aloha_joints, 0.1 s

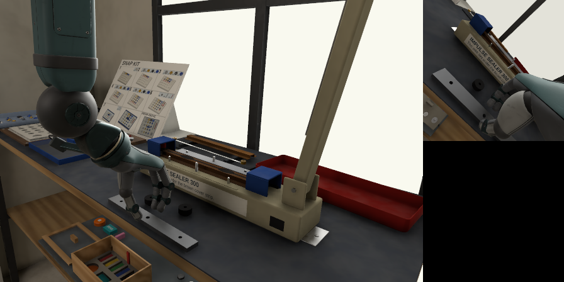R joints 95 39 144 -44 -7, 38 -386 27, -8 -7 -99, 1 -100 7, 28, tips 15 24 124, 21 66 125, 5 67 125. Torso joints 700. Base. Camera -382 -82 310, 63 -72 -28, -74 -67 3
[1.656, 0.678, 2.520, -0.773, -0.122, 0.29, 0.015, 0.024, 0.124, 0.021, 0.066, 0.125, 0.005, 0.067, 0.125, 0.700, 0.000, 0.000, 0.000]

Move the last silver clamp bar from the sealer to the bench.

[1.656, 0.531, 2.547, -0.653, -0.123, 0.26, 0.015, 0.028, 0.124, 0.021, 0.066, 0.125, 0.005, 0.067, 0.125, 0.700, 0.000, 0.000, 0.000]
